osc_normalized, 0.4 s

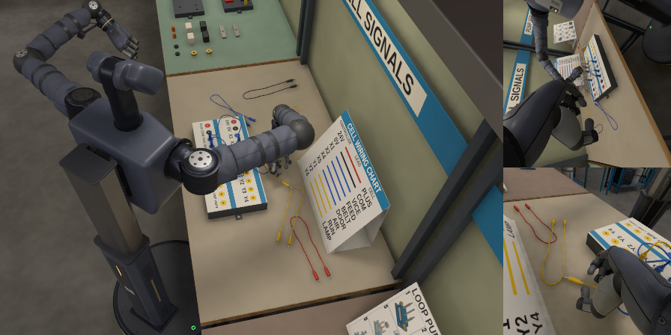R 446 -297 50, -6 -45 -89, -99 13 0, 13, tips 17 27 106, 17 66 108, 6 44 74, -10 40 66, -21 39 60. L 459 400 291, 47 -31 -82, 51 86 -3, 13, tips 18 -28 107, 17 -67 108, 6 -43 75, -10 -40 66, -22 -39 60. Base. Camera -479 -738 1385, 52 33 -79, 54 -84 1

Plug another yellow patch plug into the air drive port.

[0.001, -0.002, -0.026, 0.000, 0.000, 0.000, 0.74, 0.000, 0.000, 0.000, 0.000, 0.000, 0.000, 0.000, 0.000, 0.000, 0.000, 0.000, 0.000, 0.000, 0.000, 0.000, 0.000, 0.000, 0.000, 0.000, 0.000, 0.000, 0.74, 0.000, 0.000, 0.000, 0.000, 0.000, 0.000, 0.000, 0.000, 0.000, 0.000, 0.000, 0.000, 0.000, 0.000, 0.000, 0.000, 0.000, 0.000]
